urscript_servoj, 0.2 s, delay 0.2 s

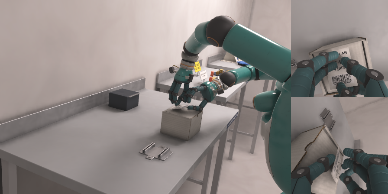R joints 52 71 -52 134 39 -27 51, 443 -57 995, 52 76 -39, 40 18 90, 14, tips 0 -16 146, 12 15 146, -12 15 147. L joints 126 22 -105 75 -65 69 -47, 500 -70 991, 14 4 -99, -46 -88 -10, 4, tips 0 11 146, 12 -10 147, -12 -11 147. Torso joints 470. Base. Camera 227 1154 1355, 31 -91 -28, -93 -35 9
servoj([0.9122, 1.2368, -0.9045, 2.3320, 0.6747, -0.4626, 0.8863]) # right
rq_move(226) # right
set_thumb([0.000, -0.016, 0.146]) # right
set_index([0.012, 0.015, 0.146]) # right
set_middle([-0.012, 0.015, 0.147]) # right
servoj([2.1958, 0.3789, -1.8271, 1.3010, -1.1410, 1.2007, -0.8243]) # left
rq_move(246) # left
set_thumb([0.000, 0.011, 0.146]) # left
set_index([0.012, -0.010, 0.147]) # left
set_middle([-0.012, -0.011, 0.147]) # left
set_torso([0.470])
set_base([0.000, 0.000, 0.0000])

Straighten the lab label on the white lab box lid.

servoj([0.9535, 1.2459, -0.9372, 2.3152, 0.7146, -0.4562, 0.8548]) # right
rq_move(225) # right
set_index([0.012, 0.016, 0.147]) # right
set_middle([-0.012, 0.015, 0.146]) # right
servoj([2.1933, 0.3496, -1.8281, 1.2621, -1.1391, 1.2415, -0.8753]) # left
rq_move(248) # left
set_thumb([0.000, 0.010, 0.145]) # left
set_middle([-0.012, -0.010, 0.147]) # left
